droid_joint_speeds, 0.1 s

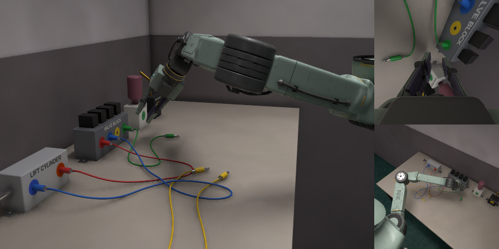R joints -43 108 87 108 105 66 -1, 832 -137 91, 61 -13 -78, 77 36 53, 26. Torso joints 577. Base. Camera 408 936 380, 26 -93 -28, -96 -27 0

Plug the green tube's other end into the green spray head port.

[0.03, 0.15, 0.06, -0.02, -0.30, -0.12, 1.41, 0.79, 0.000, 0.000, 0.000, 0.00]
